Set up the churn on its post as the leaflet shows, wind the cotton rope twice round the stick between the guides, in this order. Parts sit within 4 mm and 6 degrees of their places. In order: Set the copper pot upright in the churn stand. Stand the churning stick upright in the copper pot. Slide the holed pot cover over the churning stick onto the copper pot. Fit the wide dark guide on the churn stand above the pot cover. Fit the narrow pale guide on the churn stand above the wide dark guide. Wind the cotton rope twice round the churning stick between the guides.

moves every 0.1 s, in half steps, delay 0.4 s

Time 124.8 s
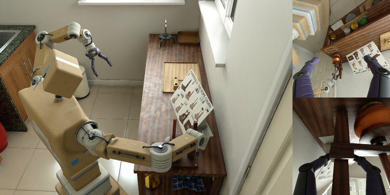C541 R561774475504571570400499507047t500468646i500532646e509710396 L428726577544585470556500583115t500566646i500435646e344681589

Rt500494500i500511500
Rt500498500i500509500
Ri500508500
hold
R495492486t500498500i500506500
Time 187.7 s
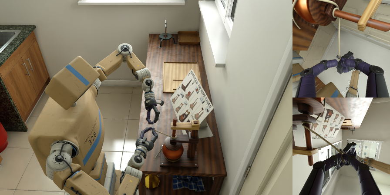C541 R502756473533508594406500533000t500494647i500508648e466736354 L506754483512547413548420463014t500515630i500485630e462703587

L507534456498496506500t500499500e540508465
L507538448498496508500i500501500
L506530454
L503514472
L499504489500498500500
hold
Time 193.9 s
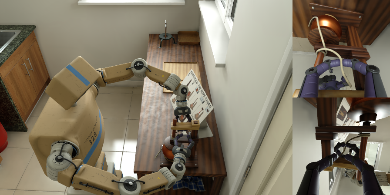C541 R547762466527509596404500527017t500483646i500516646e475736375 L548770482508585448599500514000t500509630i500492631e486700538

L491500496513510497500
L494498498504504499500
hold
L495498503
hold
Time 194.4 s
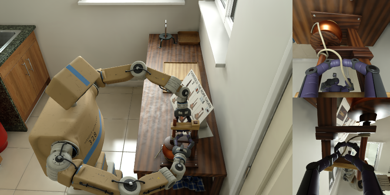C541 R547762466527509596404500527017t500483646i500516646e475736375 L546771481504590457600497504000t500509630i500492631e486698530

R496494515500496500500
R497492543500492500500t500501500
R499492558500492500500t500502499i500498499
R502496556500494500500t500505498i500493498
R500498539t500501500i500498500
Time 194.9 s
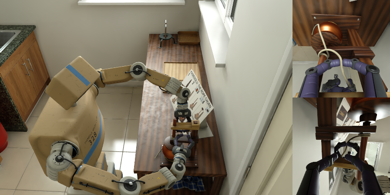C541 R547762466527509596404500527017t500483646i500516646e475736375 L546771481503591459600497502000t500509630i500492631e486698528

R497496518t500503499i500495499
Rt500498501i500503501
Rt500502500i500497500
Rt500502501i500498501
Rt500503501
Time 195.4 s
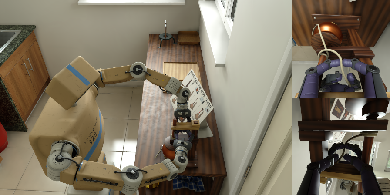C541 R547762478521509597402500522009t500486645i500512645e477737389 L546771481503591459600497502000t500509630i500492631e486698528

Rt500503501i500497501
Rt500504500i500496500
Rt500505500i500495500
Rt500506500i500494500
Rt500507499
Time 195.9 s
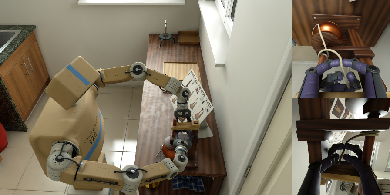C541 R547762478522509597402500522006t500488646i500510646e477737389 L546771481503591459600497502000t500509630i500492631e486698528

Rt500504498i500496498
Rt500509496i500489495
Rt500512494i500484493
Rt500514494i500482492
hold
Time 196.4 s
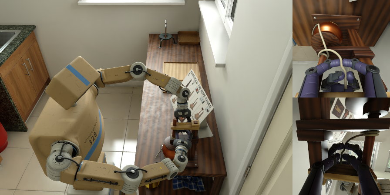C541 R547762478522509597402500522001t500491647i500509648e477737389 L546771481503591459600497502000t500509630i500492631e486698528

hold
L496496501498498499500t500497498
L497496503496496501500t500499499i500502498
L497496505494494500500t500503499i500497499
L497496503494494500500t500506500i500493500
L497496503494494500500t500506500i500493500
R494498492 L496492509496494501500t500505500i500494500
R485512461500504500500 L487474536509490504500t500514501i500485500
R473528429500506500500 L473454563523486506500t500519504i500475510
R459538413502506499500 L449438561522490504500t500520511i500478513
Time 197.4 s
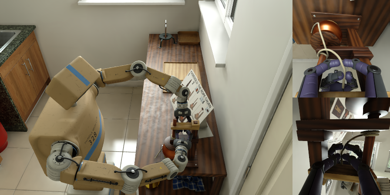C541 R547762478522509597402500522001t500491647i500509648e477737389 L547770481505590456600497505006t500512630i500490630e486698531

R449544419502506499500 L425436551514494504500t500516512e465430563
R437546442e470520432 L412436543505494503500t500509509i500492506
R431546463 L409440540501490502500
R435544479 L408446536498476501500
R449538491 L408458534498462501500
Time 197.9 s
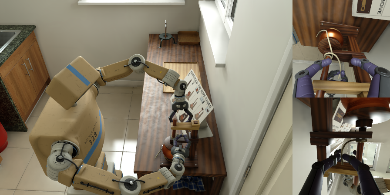C541 R543767466526509596403500526001t500491647i500509648e474739375 L542763491506593464599499514052t500534636i500465640e483689538

R470520496 L411464533496452501500
L416468530496450501500t500501500
R496498499 L445478519498468501500
L478490507499488502500
hold
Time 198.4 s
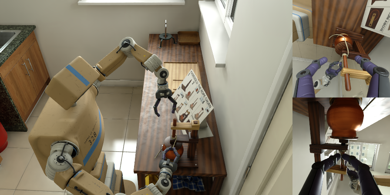C541 R529779457527508596404500527001t500491647i500509648e466744361 L521749501512593466595499530069t500542645i500457646e470678562

hold
L496498499
hold
Rt500509495i500486494
R498498501t500494498i500503498
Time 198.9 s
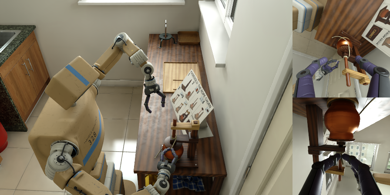C541 R527780457527508596404500527001t500491647i500509648e466745360 L510745505520593468585499552070t500543645i500457646e463677572

Rt500478499i500522499
Rt500473500i500529500
R498496499t500477500i500525500
Rt500489499
hold
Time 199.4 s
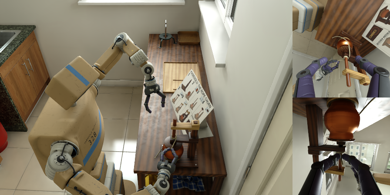C541 R527780457527508596404500527002t500490647i500509647e466745361 L510745505520593468586500552070t500543645i500457646e463677572

hold
hold
hold
R489490480498502499500
R471478443496504501500
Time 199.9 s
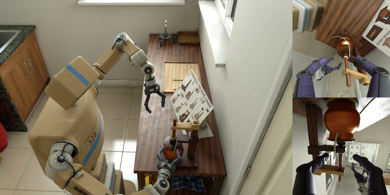C541 R527780457527508596404500527060t500461646i500538647e466745361 L510745505520593468586500552070t500543645i500457646e463677572

R457464429491510504500
R449456451485520509500
R446450478480526511500
R448450493476528512500
R449450497476528512500
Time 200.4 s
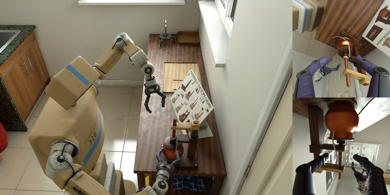C541 R525778452529510595404500529060t500461646i500538646e464742355 L510745505520593468586500552070t500543645i500457646e463677572

R449450497476530512500
R458462495481524508500
R478478496489512503500
hold
hold
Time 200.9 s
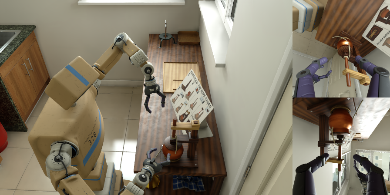C541 R513768445547528584413498549061t500461646i500538646e455728339 L510745505520593468586500552070t500543645i500457646e463677572

hold
hold
hold
hold
hold
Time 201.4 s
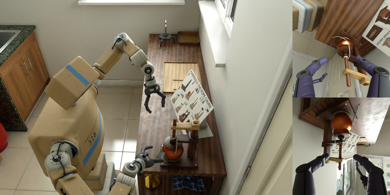C541 R508763444554537575419500558061t500461646i500538646e455723338 L510745505520593468586500552070t500543645i500457646e463677572

hold
hold
hold
hold
hold
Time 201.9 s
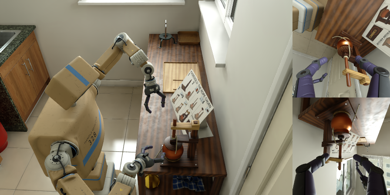C541 R508763444554537575419500558061t500461646i500538646e455723338 L510745505520593468586500552070t500543645i500457646e463677572

hold
hold
hold
hold
hold
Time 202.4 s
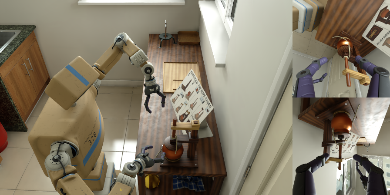C541 R508763444554537575419500558061t500461646i500538646e455723338 L510745505520593468586500552070t500543645i500457646e463677572

done
